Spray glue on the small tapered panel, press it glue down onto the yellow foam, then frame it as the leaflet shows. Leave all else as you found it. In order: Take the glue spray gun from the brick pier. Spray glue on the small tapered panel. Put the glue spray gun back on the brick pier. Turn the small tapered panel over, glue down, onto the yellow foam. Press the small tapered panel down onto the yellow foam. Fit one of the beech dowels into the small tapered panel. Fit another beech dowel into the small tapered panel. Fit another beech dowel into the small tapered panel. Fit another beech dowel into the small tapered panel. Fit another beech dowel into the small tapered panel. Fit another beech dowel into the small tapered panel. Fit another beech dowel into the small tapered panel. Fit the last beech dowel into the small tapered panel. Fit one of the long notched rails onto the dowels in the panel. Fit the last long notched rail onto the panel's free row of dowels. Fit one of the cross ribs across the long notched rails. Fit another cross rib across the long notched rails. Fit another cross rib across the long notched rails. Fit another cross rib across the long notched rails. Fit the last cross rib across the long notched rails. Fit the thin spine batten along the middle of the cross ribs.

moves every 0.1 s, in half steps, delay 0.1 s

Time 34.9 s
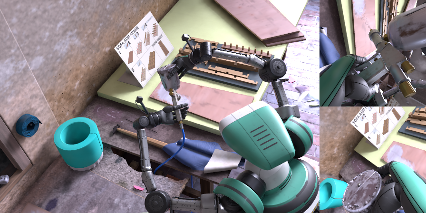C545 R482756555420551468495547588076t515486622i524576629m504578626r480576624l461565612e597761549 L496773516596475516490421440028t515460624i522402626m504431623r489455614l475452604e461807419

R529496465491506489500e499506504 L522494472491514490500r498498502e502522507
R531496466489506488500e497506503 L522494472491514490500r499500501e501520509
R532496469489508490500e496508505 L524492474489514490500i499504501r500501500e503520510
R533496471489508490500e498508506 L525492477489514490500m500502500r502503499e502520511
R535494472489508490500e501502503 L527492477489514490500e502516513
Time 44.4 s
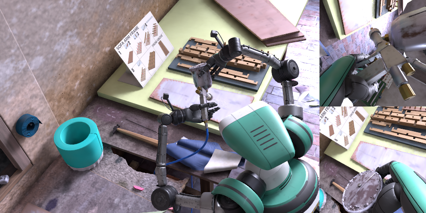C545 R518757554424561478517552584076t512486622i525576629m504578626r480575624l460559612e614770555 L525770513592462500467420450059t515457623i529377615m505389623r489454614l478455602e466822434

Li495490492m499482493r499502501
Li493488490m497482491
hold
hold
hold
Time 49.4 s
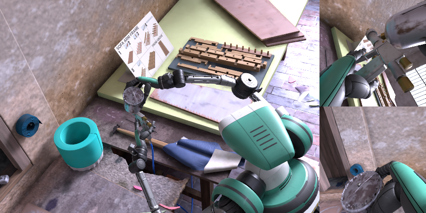C545 R439752521427548451433462563076t516485622i524576629m504575625r478570622l462553611e566776544 L457795515575485565565494424084t518453622i529358599m504349603r490455615l478457601e472844400

hold
Lt498514503i496499498m500500502r502484507l496488506
Lt498525503i494496495r502486505l497486506
Lt496532504i493495493m500499501r503483507l498486506
Lt496536500i495495493m500499500r503485503l499485504
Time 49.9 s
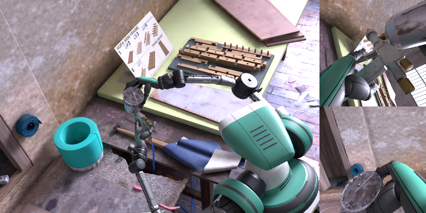C545 R439752521427548451432462563076t516484622i524575629m504574625r478569622l463552610e566776544 L457796515575485565564494424096t516469625i524357598m504349604r492443620l475446607e472844400

Lt497528499i500496495m500499499r502485503l500485502
Lt498516498i504500501m501500499r502487501l500487502
Lt499503499i505503504m501497495r501487500l500491501
Lt500498500i503505506m501498496r501488499l499495501
Lt500497500m500499498r501489498l499495501
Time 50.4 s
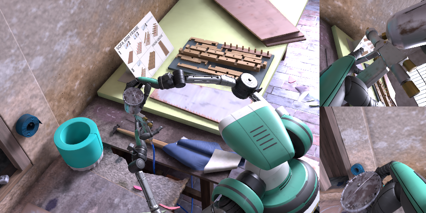C545 R439752520427548451432462563076t517484622i524575629m504574625r478568622l464552610e566776544 L457796515575485564564493423096t512499624i525356597m505346601r495422623l474427610e472844400

Li502499498m499502502r501489497l499495500
Li503495493m499502503r501488497l499495500
Li503495493m499502503r501495499l499494500
R504494499497500501500 L498498493i502495493m500501502r500500501l499496500
L472502471i500495493l499495500
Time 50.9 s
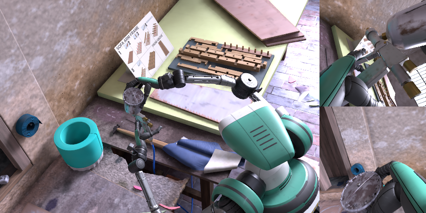C545 R439752520428548450432462563076t517484622i524575629m504574625r478568622l464551610e566776544 L457796515575485564564493423096t512497624i528357598m504348602r496407620l472418611e472844400

L444508449t500499500i498495493r500502501l498494499
Rr504489497l508495498 L427514435t501499500i498498497r498501500l499493498e503494478
R501496496498498499500r504488496l509493497 L425512430499500502500t501500500i499501501r496501500l499494498
R493508483501486504500r504488496 L431506423494500504500t500502500i500502502r495501500
R483522469502474507500m500488496r504488496l508494497 L440506422487502508500t500502500r496500500l500495499
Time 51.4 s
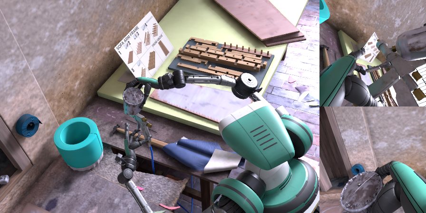C545 R439752520428547449432461562076t517484622i524575629m504574625r479566621l467549609e565778544 L441799501575486564564493423096t513497624i526358599m504348603r493410621l471413610e472842395

R476532464501468509500m501487495r505488496l508493497 L451500420478502514500t500502500r497499500l501495498
R476530464501466511500m501486495r505488496l508493497 L464494420473500516500t501502500r498499500
R478528465500466513500 L477488425470500519500t501502500r498499500
R482524466501468511500 L484488429470500519500t500502500
R491514478500480506500 L487488432470500519500t500502500
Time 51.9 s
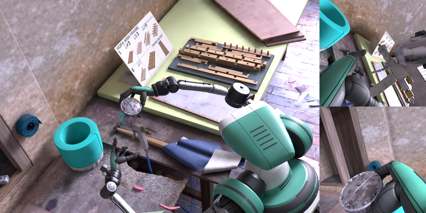C545 R432761510441542431421453539075t519484621i524575629m504573625r479565621l468547609e554793539 L430799481576510564565484426096t514500624i526360601m504348603r489409621l472408608e469830385

R499502491499492504500 L489490433468502519500r499500500
L491488435468502521500t500502500
L491488435468502521500
L491488435470500519500
L491490435470500519500t500501500
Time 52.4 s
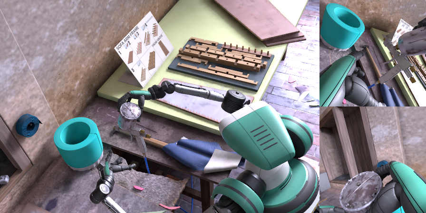C545 R432763508445541428420451533075t519483621i524575629m504573625r479564621l468547609e552795538 L426798463572540557568475431096t514503624i526360601m504348603r487409621l472407608e468818379

L491490435468500519500
L491490440471502517500
L496492463481502512500
L499496485
hold
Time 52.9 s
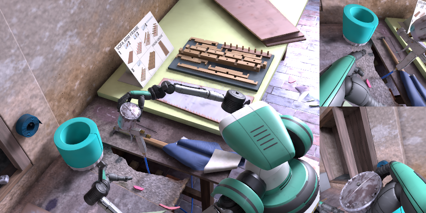C545 R431763508444541428420451533075t519483621i524575629m504573625r479564621l468547609e553795538 L423797449566560545571470437096t514503624i526360601m504348603r487409621l472407608e468812378

hold
hold
hold
R502494501
hold
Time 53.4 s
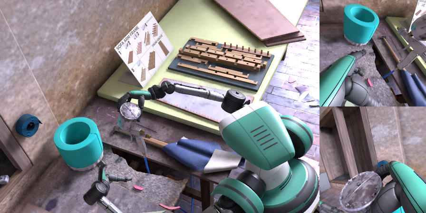C545 R431763508444541428420451533075t519483621i524575629m504573625r479564621l468547609e552795538 L423798449566561545571470437096t514503624i526360601m504348603r487409621l472407608e468812378

hold
hold
Re505490504
Re510476508 Le504496495
Re514466507
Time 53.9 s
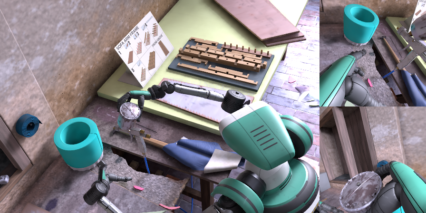C545 R431763508444541428420451534075t519483621i524575629m504573625r479564621l468547609e553793538 L423798449566560545571470437096t514503624i526360601m504348603r487409621l472407608e468812378

R504494499e517462506
Re511464504
Re510466501
Re507468498
Re508468496
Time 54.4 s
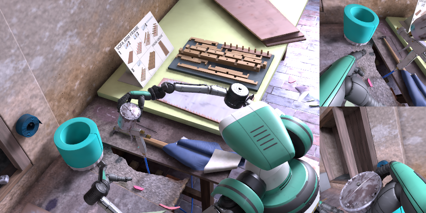C545 R431763509444541428420451534075t519483621i524575629m504573625r479564621l468546609e556784539 L423798449566560545571470437096t514503624i526360601m504348603r487409621l472407608e468812378

Re506472496 L504496499
R504494501
hold
hold
hold
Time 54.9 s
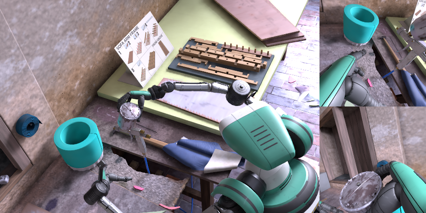C545 R431763509444541428420450534075t519483621i524575629m504573625r479564621l468546609e557781538 L423798450566560545571470437096t514503624i526360601m504348603r487409621l472407608e468811378

R505492498500500500500
R501510503503500499500
R495544513504502499500
R489572519505502498500e489554513
R488578523505502498500e490558511
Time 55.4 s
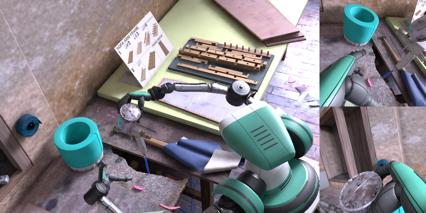C545 R430769510444543430420450533075t519483621i524575629m504573625r479564621l469546608e557787540 L423797449566561545571470437096t514503624i526360601m504348603r487409621l472407608e468811378

R488576521505502498500e489550507
R491572520507502498500e494542504
R493560514507500498500e494534500
R497528508e496514499
R502500501500500500500
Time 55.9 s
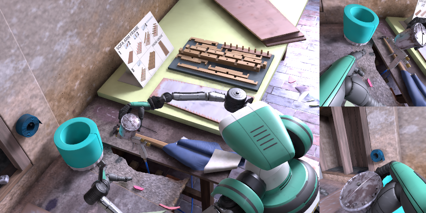C545 R427789516444549433419449530075t519483621i524575629m504572625r479563621l469546608e555797541 L423798450566561545571470437096t514503624i526360601m504348603r487409621l472407608e468812378

hold
hold
hold
hold
hold
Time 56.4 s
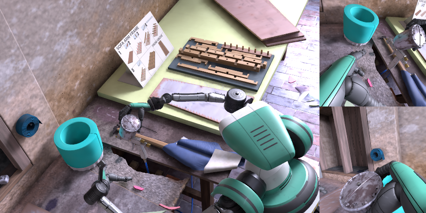C545 R427789516444549433420449531075t519483621i524575629m504572625r479563621l469546608e555797541 L423798450566560545571470437096t514503624i526360601m504348603r487409621l472407608e468811378

hold
hold
hold
hold
R503494499
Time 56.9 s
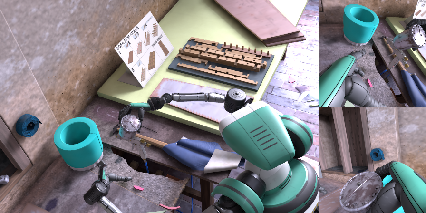C545 R427789516444549433420449531075t519483621i524575629m504572625r479563621l469546608e555797541 L423798450566561545571470437096t514503624i526360601m504348603r487409621l472407608e468811378

R503496499
R503522499
R504558499
R504584501
R504588501
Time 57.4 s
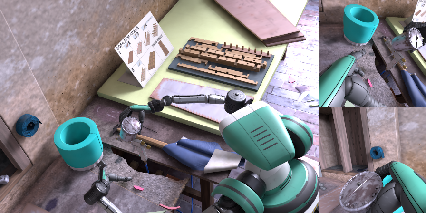C545 R427798516444549433420449531075t519483621i524575629m504572625r479563621l470545608e556804542 L423798449566561545571470437096t514503624i526360601m504348603r487409621l472407608e468811378

R505586498e506558502
R508586496e506556500
R510578497e507552498
R510570495501500498500e507546498
R510562491503498497500e505536498
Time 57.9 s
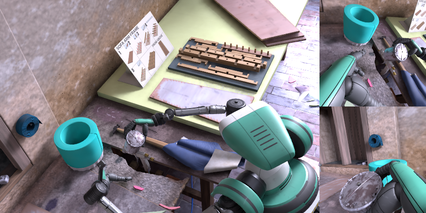C545 R428822516444549433420449531075t519483621i524575629m504572625r479563621l470545608e558819542 L423798450566561545571470437096t514503624i526360601m504348603r487409621l472407608e468811378

R508560488506498496500e503526497
R505554485510498495500e499512496
R502546482515498493500e495496496
R501540479518498491500e491482495
R499540478519498488500e487474495
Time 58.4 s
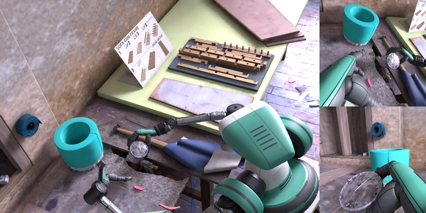C545 R428836512446557438417449525075t519484621i525575629m505573625r479563621l470545608e557821541 L423797450566561545571470437096t514503624i526359601m504348603r487409621l472407608e468811378

R498550476520498486500e484472492
R493556478519498483500e481472489
R491542484519498488500r502494498l501499500e479468487
R497532484517498489500t500516500i499493498m500496498r501497498e482472485
R499528485513498492500t499513500i499490497e487486489
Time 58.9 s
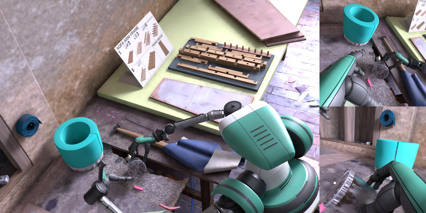C545 R428845508453571448413454516044t517504626i524565628m505560620r483554617l476543607e554814539 L424797450566561545571470437096t514503624i526359601m504348603r487409621l472407608e468811378

Rt499512500i498488497m500495497e491500490
R496530492t501517499i498488497m500492496
Rm500491495 Li500498498
hold
R498526493m500496497
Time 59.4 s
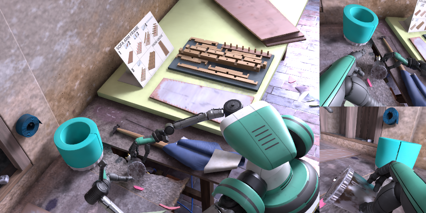C545 R428846508454573450412455514036t518509626i524568628m505551615r484552616l476542607e553813539 L424797450565561545571470437096t514503624i526359600m504348603r487409621l472407608e468811377

R499526497 Li500501500
R500526500 Li500501501
Li500502501
hold
hold
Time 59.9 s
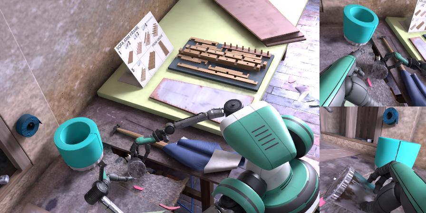C545 R429846508454573450412454514033t518511626i524569628m505548613r484552616l476542607e554813539 L424797449565561545571470437096t514503624i526360600m504348603r487409621l472407608e468811377

hold
hold
Rt498498500i500502500m500496502r503498502l498507501
Rt498497500i500504500
Rt498496500i500504500m500497503r503499503l498507501
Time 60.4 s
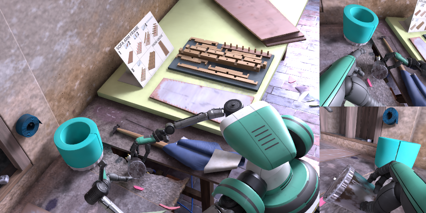C545 R429846508454574450412455514034t517510626i525572628m505547614r485551617l475545607e554814539 L424797449565561545571470437096t514503624i526360600m504348603r487409621l472407608e468811377

Ri500499500m500501504r502502503l500506500
Rt500500499i500494500r501502502l501503499
Ri499490499m499505506l501501498
R499518489i499486498m499508507l501499498
R499518489501498498500i498485498m499511508
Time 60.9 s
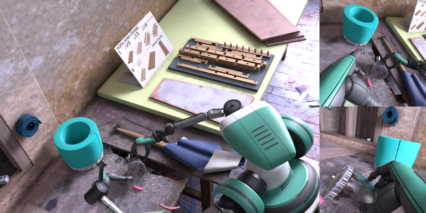C545 R428847509454574451412455514035t516507625i525574628m505541614r488552620l475551606e554813539 L424797450566561545571470437096t514503624i526360600m504348603r487409621l472407608e468811378

R501516490i498484497m499514509
Ri497484497m499515510
R499520489i497482496m500516509
Rm500516509
hold
